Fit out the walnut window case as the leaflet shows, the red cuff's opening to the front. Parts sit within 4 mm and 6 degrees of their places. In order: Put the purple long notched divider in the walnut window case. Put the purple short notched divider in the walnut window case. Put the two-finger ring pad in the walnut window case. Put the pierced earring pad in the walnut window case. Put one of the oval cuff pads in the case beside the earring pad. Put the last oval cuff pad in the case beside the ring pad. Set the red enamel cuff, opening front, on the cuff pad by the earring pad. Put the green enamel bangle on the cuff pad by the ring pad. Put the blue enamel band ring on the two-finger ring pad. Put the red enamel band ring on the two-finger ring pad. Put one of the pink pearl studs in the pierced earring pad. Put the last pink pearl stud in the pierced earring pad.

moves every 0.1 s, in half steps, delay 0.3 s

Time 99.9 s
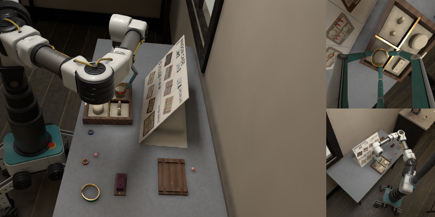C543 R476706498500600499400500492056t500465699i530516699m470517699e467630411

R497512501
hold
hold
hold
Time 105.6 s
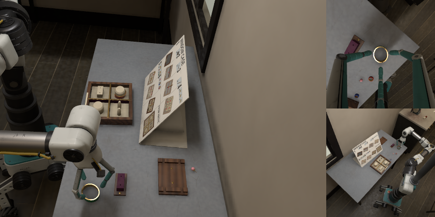C543 R466710377500600500401500486065t500461699i534519699m466520699e376642372

R498526503
R499516502
hold
hold
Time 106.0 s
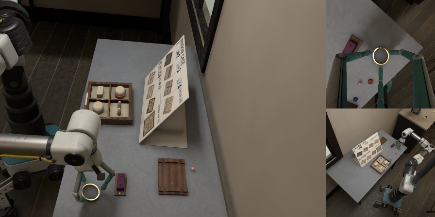C543 R466715377500600500401500486067t500460699i534520699m466520699e376644372

hold
hold
Rt500504500i496498500m504497500
hold
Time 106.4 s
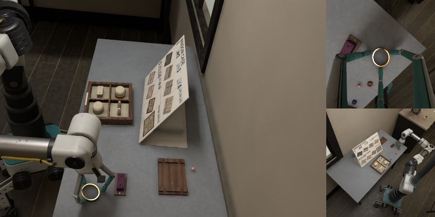C543 R466717377500600500401500486067t500460699i534520699m466520699e376644372

Rt500505500i496498500m504497500
Rt500504500i496498500m504498500
Rt500504500i500500501m501500500
Ri496498499m504498499
Rt500506499i490494498m510494498
Rt500507498i488493497m511493497
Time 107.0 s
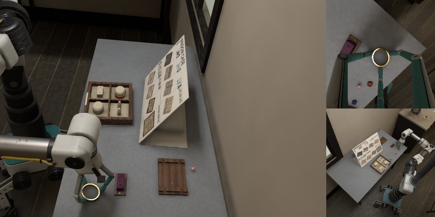C543 R466717377500600500401500486058t500465699i531518699m469518700e376644372

R499492502
R498482503m510494498
R498464506
R497440512500502500500e506496499
R496426528500506500500e508494498
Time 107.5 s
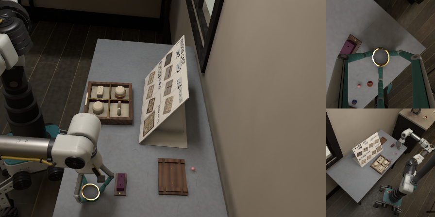C543 R466716377500600500401500486056t500466699i530517699m471517699e376644372

R493420551500510500500e511488498
R492430578500516500500e512466496
R489444600499520502500e519466496
R489460619499524502500e527476496
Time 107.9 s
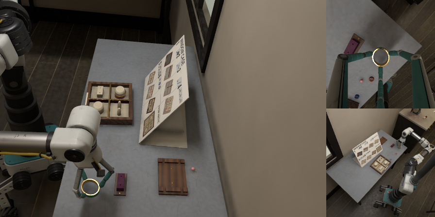C543 R466708379500600500401500487056t500466699i530517699m470517699e376642372

R487474630500526500500e533490498
R487484637500528500500e541496496
R485492640502528501500e548494496
R487494644502528501500e563494496
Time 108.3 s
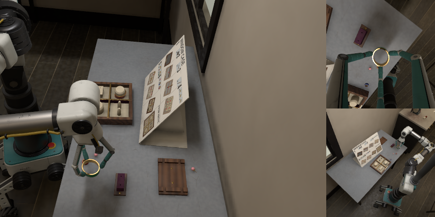C543 R464699395500600499400500498056t500466699i530517699m470517699e380638371

R486498646502530501500e579496499
R486496646502530501500e590496501
R484496645503530499500e600494508
R483498642502530501500
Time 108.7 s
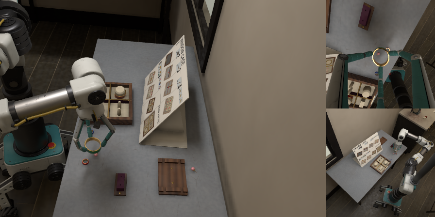C543 R462698420500600499401500516056t500466699i530517699m470517699e390637371

R487496640500530500500
R487498633500528500500
R485498624500526500500
R486498613503524499500
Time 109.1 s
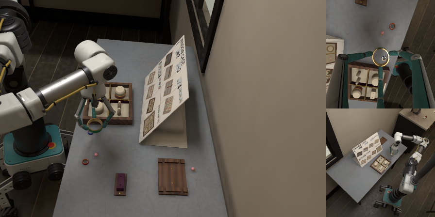C543 R460698441500600500405500530056t500466699i530517699m470517699e409635373

R488498599503522499500
R489504583503518499500
R492510564502512501500
R494516542500508500500
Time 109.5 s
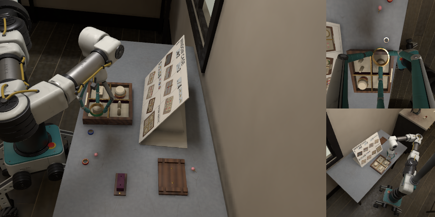C543 R459698462500600500411500545056t500466699i530517699m470517699e430633380

R495520523
R496518509
hold
hold
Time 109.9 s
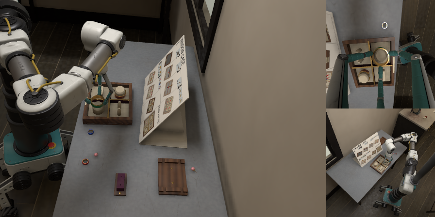C543 R458700470500600500413500550056t500466699i530517699m470517699e439633385

hold
hold
hold
hold
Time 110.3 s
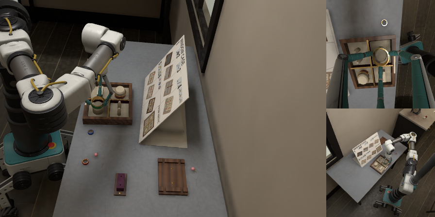C543 R458702471500600500414500550056t500466699i530517699m470517699e440633385

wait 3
R497502501502502501500
R496506499
R496512499
R496514502
R496518502
R496520502
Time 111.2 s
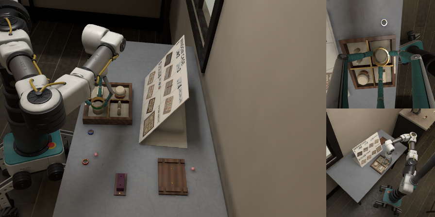C543 R458703471499600501414499551056t500466699i530517699m470517699e439633384

R497524501
R497526501
R497526501
R497522501
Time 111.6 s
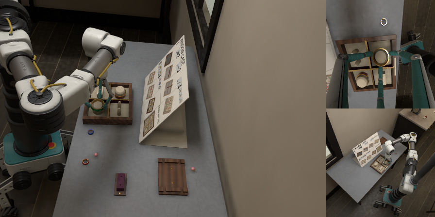C543 R457708471499600501414499551056t500466699i530517699m470517699e439634384

R498514503
hold
hold
Rm510496498
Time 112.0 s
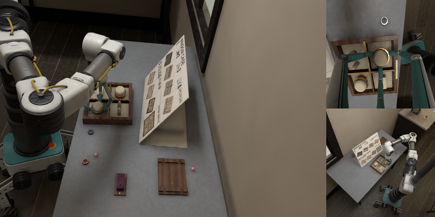C543 R457711471499600501414499551056t500466699i530517699m470517699e439635384

hold
hold
hold
Rt500505499i492495498m507496498
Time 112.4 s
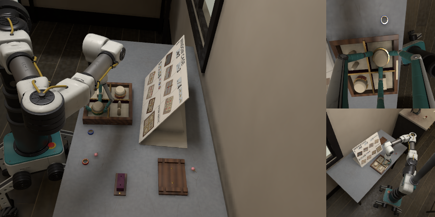C543 R457711471499600501414499551056t500466699i530517699m470517699e439635384

Rt500502500i497498500m502499500
Rt500499500i501500500m499500500
R497498501500502500500t500499500i501501500m499501500
Rt500498500i502501500m499501500
Rt500498500m499501500
Ri503502500
hold
R497494501i504503500
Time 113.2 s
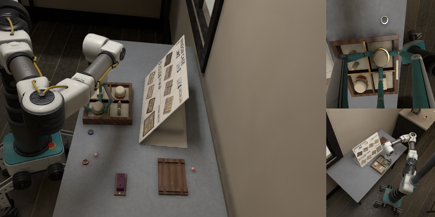C543 R458711471499600501414499552059t500464699i531517699m469518699e439635384

R497486501
R497472498500498500500i505503500
R496454488500488500500
R496440473500474500500i500500501m499501500
R492446447501450498500t500499500i498499500
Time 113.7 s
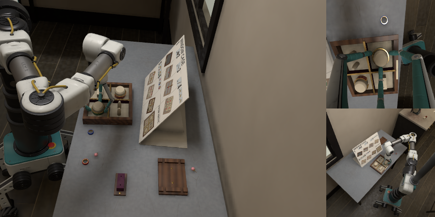C543 R457710471499600501414499552063t500463699i534520699m468519699e438634384

R488462423501430498500i498499500e393504449
R486480405498416499500m499500500e372510447
R486494400498410499500e364516452
R487508403498412499500
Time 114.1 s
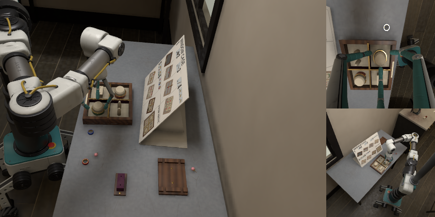C543 R457702464499600501405499531064t500462699i534519699m467519699e429633379

R488520413498418499500
R489532436498438499500
R495538461498460499500
R497538483
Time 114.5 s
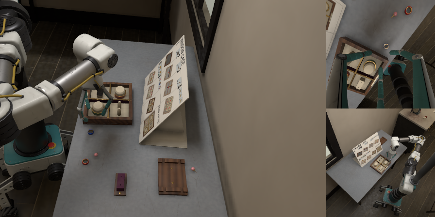C543 R455703448500600501401500484064t500462699i534519699m467519699e408635373

R499532494
R497520501
R497510501
hold
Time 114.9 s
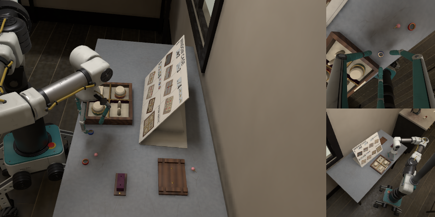C543 R455709442500600500406500467064t500462699i534519699m467519699e402635371

hold
hold
hold
hold
hold
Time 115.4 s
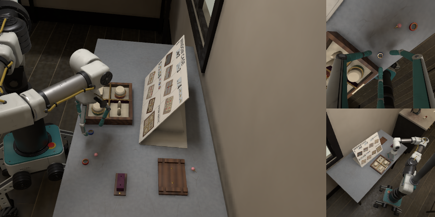C543 R455710442500600500406500467064t500462699i534519699m467519699e402635371

hold
Rt500505500i495497500m505497500
Rt500510500i491495500m509495500
Rt500511500i490494500m510494500
Rt500505500i495497500m505497500
Rt500503500i494497499m506497499
Ri499499500m501499500
Rt500504500i497498500m503498500
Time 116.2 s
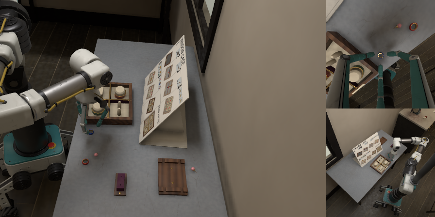C543 R455710442500600500406500467041t500473699i524514699m477514699e402635371

Rt500501500i498499500m502499500
Rt500505499i492496498m508495498
Rt500499500i500500501m500500501
Rt500504499i496498499m504498499
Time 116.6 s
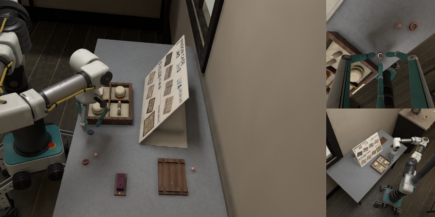C543 R455710442500600500406500467034t500476699i520512699m480512699e402635371

Rt500499501i503501501m497502501
hold
hold
hold
hold
